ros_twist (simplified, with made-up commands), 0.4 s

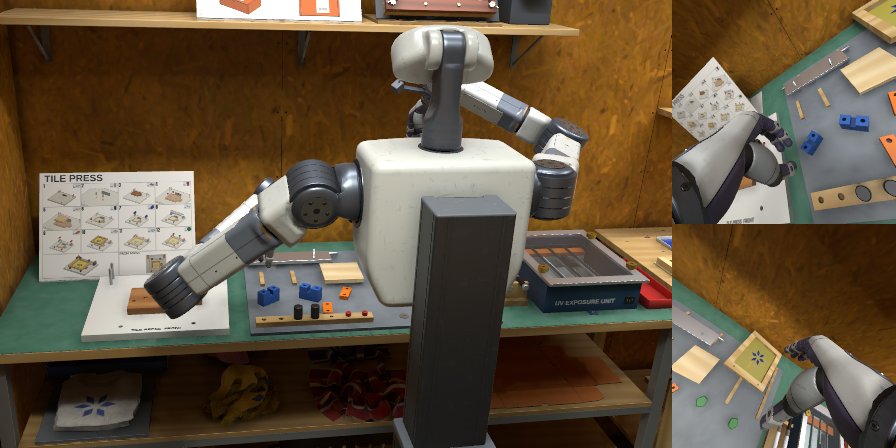R 612 -125 405, 0 0 -100, 100 0 0, 96, tips 15 -12 123, 21 106 124, 4 106 125, -13 107 122, -28 104 102. L 478 278 155, 0 0 -100, -98 -19 0, 21, tips 15 -29 125, 24 -65 125, 6 -65 126, -10 -40 66, -22 -39 59. Base. Camera -1131 400 869, 92 -17 -36, -17 -99 4

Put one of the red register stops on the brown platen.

right_twist: {linear: {x: 0.000, y: 0.000, z: 0.000}, angular: {x: 0.00, y: 0.00, z: 0.00}}
right_gripper: {position: 0.096}
right_thumb: {thumb_x: 0.000, thumb_y: 0.000, thumb_z: 0.000}
right_index: {index_x: 0.000, index_y: 0.000, index_z: 0.000}
right_middle: {middle_x: 0.000, middle_y: 0.000, middle_z: 0.000}
right_ring: {ring_x: 0.000, ring_y: 0.000, ring_z: 0.000}
right_little: {little_x: 0.000, little_y: 0.000, little_z: 0.000}
left_twist: {linear: {x: -0.041, y: -0.197, z: -0.056}, angular: {x: 0.01, y: -0.02, z: -0.67}}
left_gripper: {position: 0.022}
left_thumb: {thumb_x: 0.000, thumb_y: 0.000, thumb_z: 0.000}
left_index: {index_x: 0.000, index_y: 0.000, index_z: 0.000}
left_middle: {middle_x: 0.000, middle_y: 0.000, middle_z: 0.000}
left_ring: {ring_x: 0.000, ring_y: 0.000, ring_z: 0.000}
left_little: {little_x: 0.000, little_y: 0.000, little_z: 0.000}
cmd_vel: {linear: {x: 0.000, y: 0.000}, angular: {z: 0.000}}
